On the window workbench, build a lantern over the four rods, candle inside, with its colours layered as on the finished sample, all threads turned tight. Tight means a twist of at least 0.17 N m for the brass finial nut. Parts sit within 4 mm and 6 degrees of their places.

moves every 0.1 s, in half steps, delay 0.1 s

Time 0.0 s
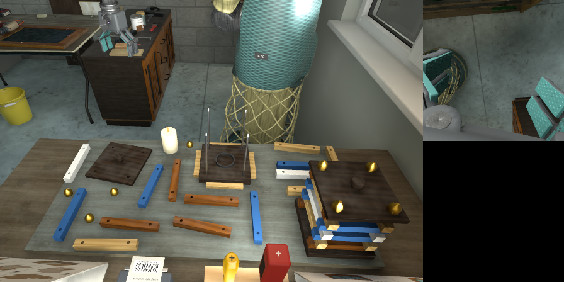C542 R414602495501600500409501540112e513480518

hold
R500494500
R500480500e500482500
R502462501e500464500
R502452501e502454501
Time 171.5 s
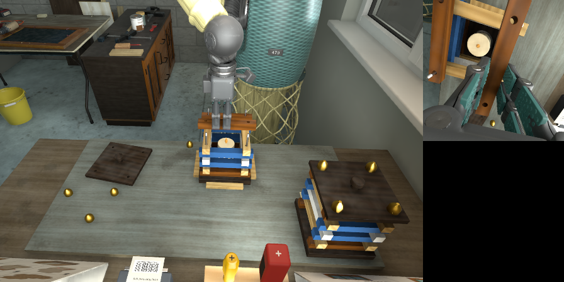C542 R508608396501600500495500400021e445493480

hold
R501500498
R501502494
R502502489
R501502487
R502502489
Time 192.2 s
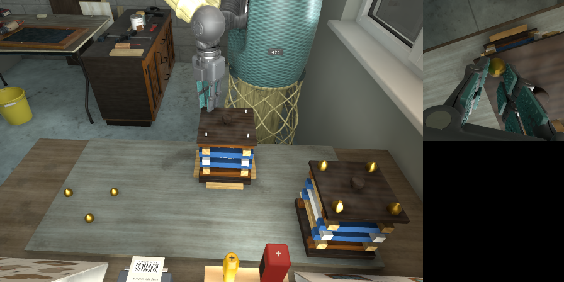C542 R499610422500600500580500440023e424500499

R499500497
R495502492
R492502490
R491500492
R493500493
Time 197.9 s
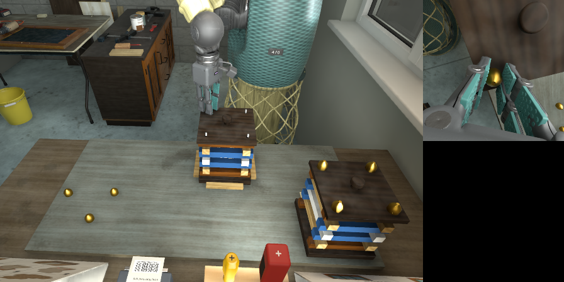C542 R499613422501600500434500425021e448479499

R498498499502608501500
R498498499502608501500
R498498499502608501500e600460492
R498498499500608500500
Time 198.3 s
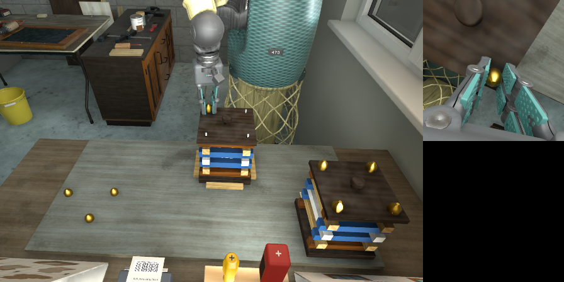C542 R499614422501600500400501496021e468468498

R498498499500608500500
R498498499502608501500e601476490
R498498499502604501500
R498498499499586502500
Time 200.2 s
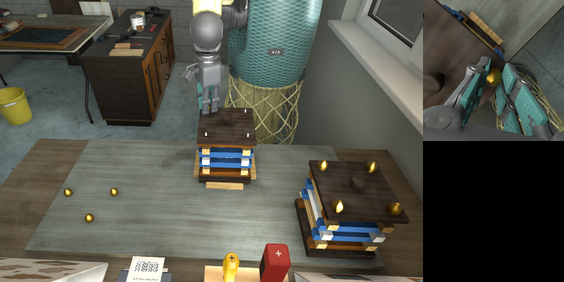C542 R499614422501600500462501592021e502460495

R500498500501474503509
R501498498501450503500
R503498499500424500500
R500500500501406498500
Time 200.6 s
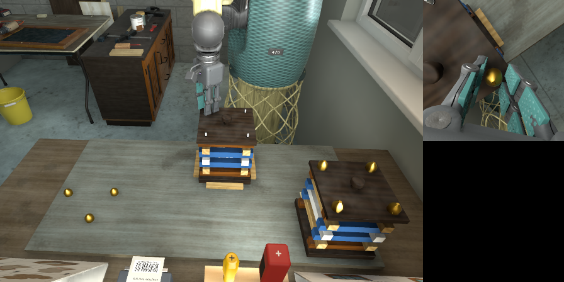C542 R499613422500600500439500579030e499460495

R499500502500398500500e399520510
R500500500500396500500
R503500499500396500500
R502500501500398500500
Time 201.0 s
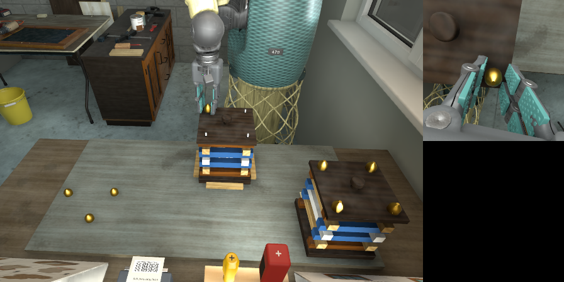C542 R499613422500600500401500514030e479464497

R502502501500398500500e406540507
R502500501500398500500
R500500500500396500500
R502500501500396500500e411554503
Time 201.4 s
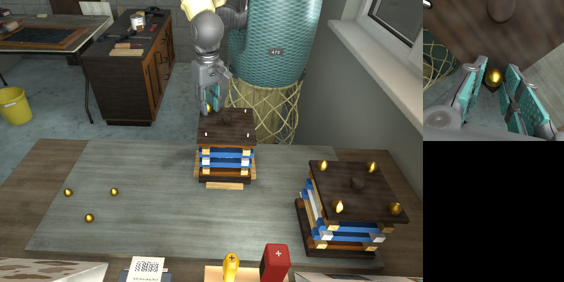C542 R499613422500600500419500441030e459472499

R502500501500396500500
R500500500500398500500
R502502501500398500500e430556499
R503500499500396500500
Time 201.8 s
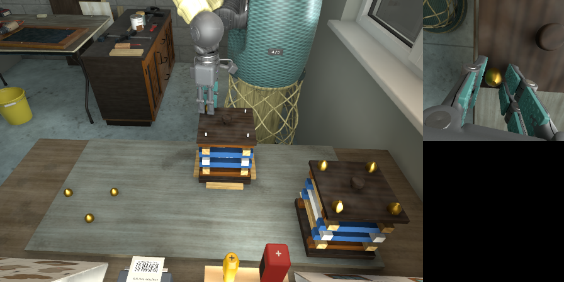C542 R499613422500600500484500401030e441484499

R503500499500396500500
R502500501500396500500e447554498
R502500501500398500500
R500500500500398500500
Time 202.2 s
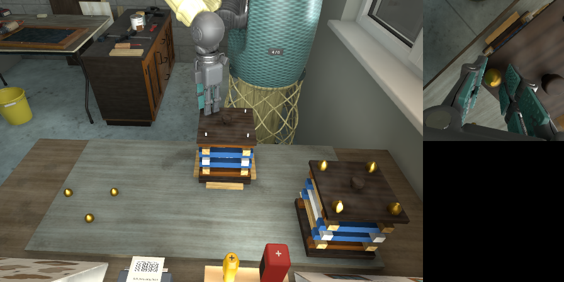C542 R499613422500600500550500414030e428496498

R500500500500396500500e462548497
R502500501500396500500
R503500499498396499500
R503500499500400500500e473540497
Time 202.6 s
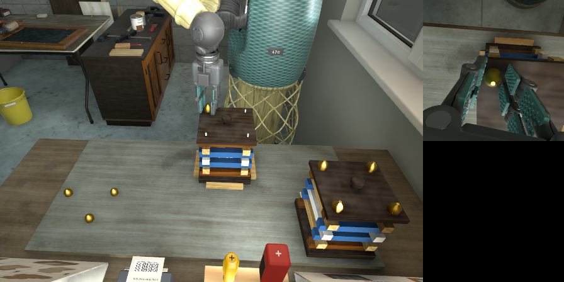C542 R499613422500600500596500474030e420505498

R502500501500416500500
R502500501500442500470
R502500501500490500500
R502500501500536500500
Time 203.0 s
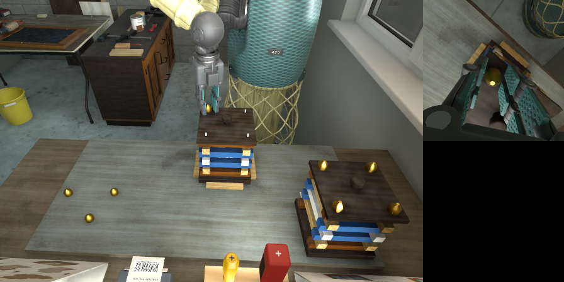C542 R499613422500600500594500535023e416512497

R503500499500574500500e513478501
R503500499500596500500
R503500499500608500500
R503500499500610500500e532456501
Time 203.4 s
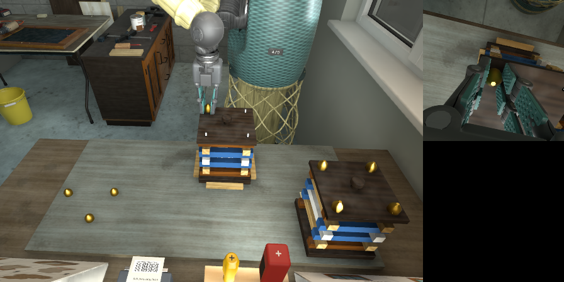C542 R499613422500600499599500489021e419508498

R503500499500610500500
R501500498501612498500
R501500498500612500500e545450504
R501500498500610500500
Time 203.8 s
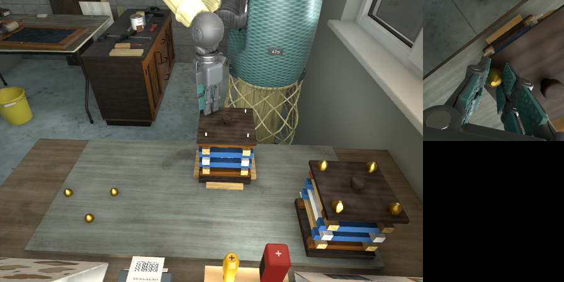C542 R499613422500600500559500419021e427497498

R500500500500610500500
R500500500500612500500e567440499
R501500498500610500500
R500498500500610500500e579442498
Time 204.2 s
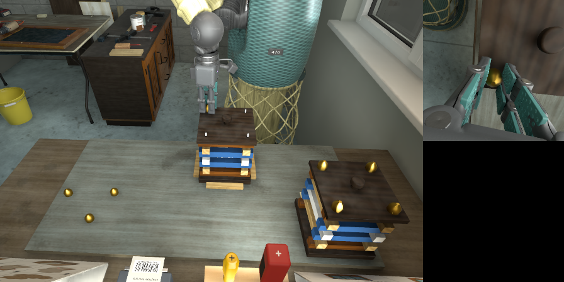C542 R499614422501600500469500405021e439486499

R500498500502612501500
R500498500502610501500e590446495
R501498498500610500500
R500498500500610500500e601454493
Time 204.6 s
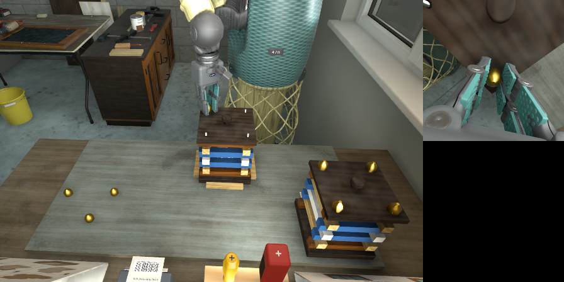C542 R499614422501600500414501449021e457473499

R500498500501610503500e604458492
R500498500501610503500
R501498498500610500500
R501498498500610500500
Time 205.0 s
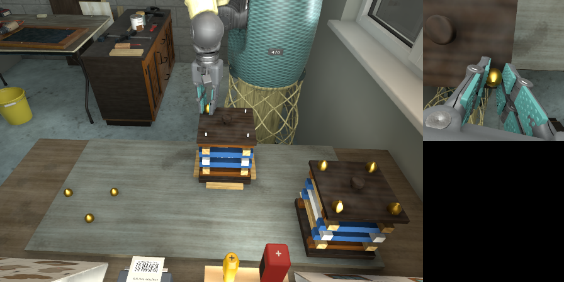C542 R499614422501600500408501539021e478464497

R501498498502610501500
R501498498502608501500e599486489
R501498498499590502500
R501498498499566502500
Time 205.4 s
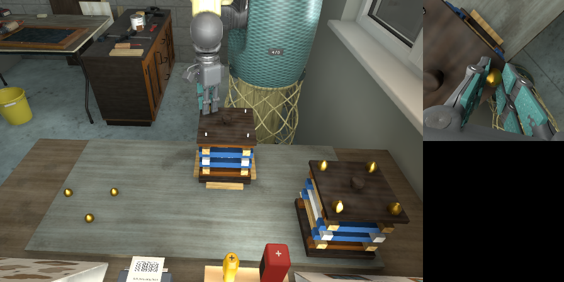C542 R499614423501600500465501594021e499460495

R499498497499536502500
hold
R501498498500500500500
hold
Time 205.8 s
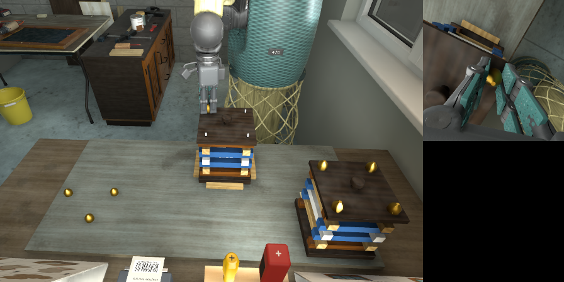C542 R499614422500600500488501599021e508460494

R500500500500500500500
hold
hold
hold
R501498498500474500510
